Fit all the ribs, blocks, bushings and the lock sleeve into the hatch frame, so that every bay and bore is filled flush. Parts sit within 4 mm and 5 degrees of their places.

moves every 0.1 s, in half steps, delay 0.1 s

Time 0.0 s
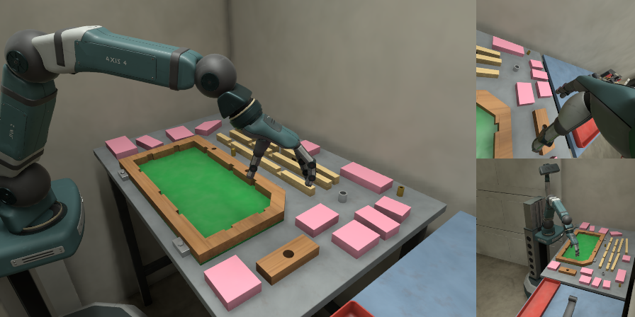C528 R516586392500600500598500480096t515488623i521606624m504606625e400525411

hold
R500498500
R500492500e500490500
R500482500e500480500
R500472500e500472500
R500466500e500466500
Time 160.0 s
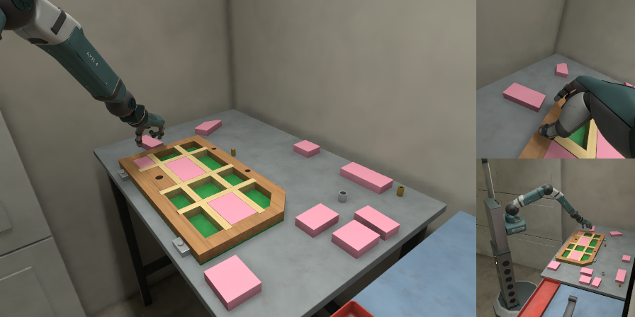C528 R419611501470591530572500570040t515509625i515585626m506543574e398501404

R470514581
R481524553502496501500
R491520529
hold
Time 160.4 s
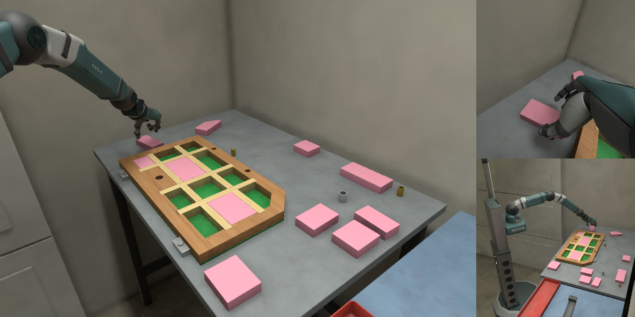C528 R412614519468590529568500573040t515509625i515585626m506543574e395518410

hold
hold
hold
R500506500
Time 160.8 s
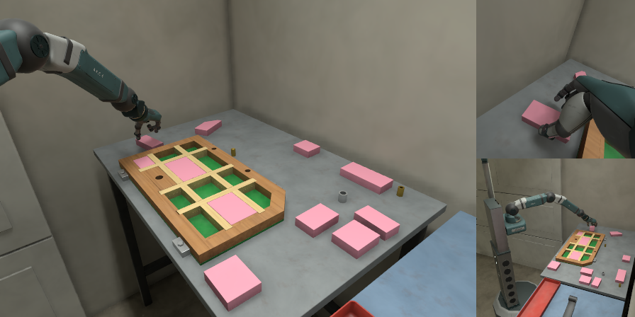C528 R412615520468590530568500573040t515509625i515585626m506543574e395520410

R500512500
R500522500
R500532500
R500530500
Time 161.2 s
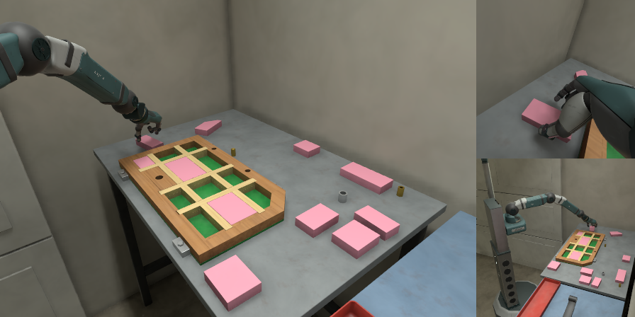C528 R412617521468590530568500573040t515509625i515585626m506543574e395522411

R500522500
R500512500
hold
hold
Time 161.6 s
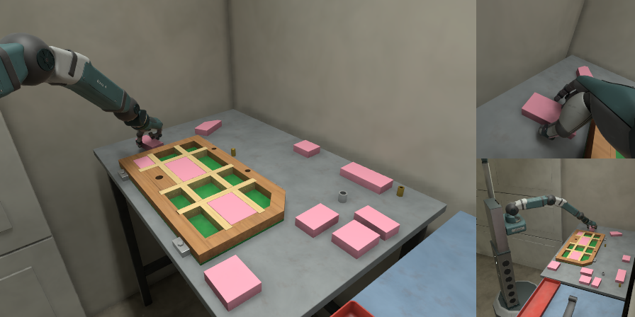C528 R411622521468590530568500573040t515509625i515585626m506543574e395526411

Rt500504500i500496500
hold
Ri500496500
Rt500503500i500496500
Rt500503500i500495500
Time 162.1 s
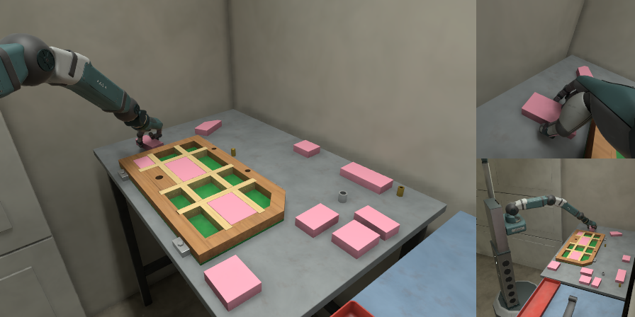C528 R412623521468590530568500573034t515513625i515581626m506543574e395526411

Rt500503500i500495500
Rt500504500i500494500
Rt500500499i500499500
Rt500504499i500496499m500500499
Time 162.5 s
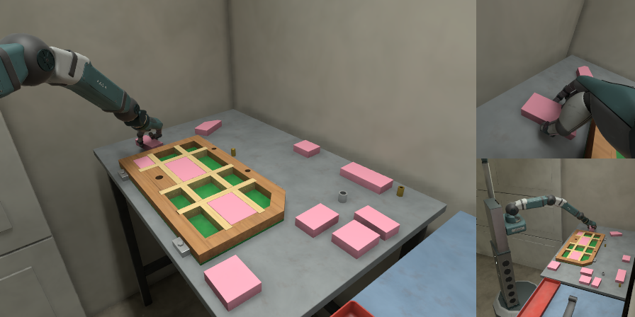C528 R412622521468590530568500573030t515515625i515576626m506543574e395526411

Rt500505499i500495499m500500497
Rt500506500i500494499
Rm500500497
Rm500500497
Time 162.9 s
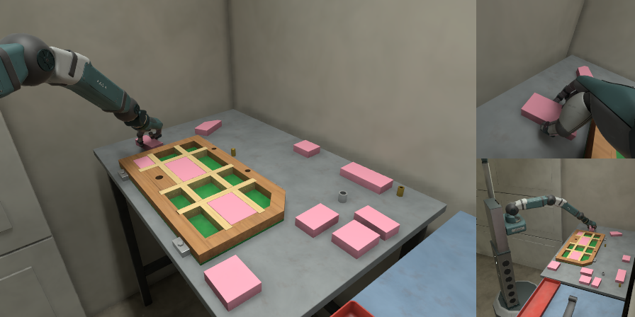C528 R412623521468590530568500573029t515515624i515575625m506543571e395526411

Rm500500497
Rm500500497
R500498500
R500488500
R501476498
